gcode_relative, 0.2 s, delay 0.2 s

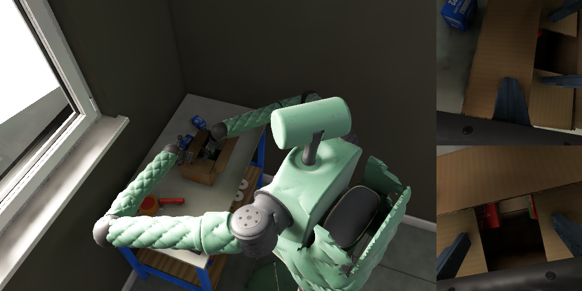R 692 -138 137, 35 13 -93, 34 -94 -1, 110. L 727 -33 165, 13 -56 -82, -94 -32 8, 0. Base. Camera -194 613 1597, 46 -43 -77, -74 -67 -7

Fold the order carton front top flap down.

T2 G91 G1 X-1.2 Y-0.3 Z-9.1
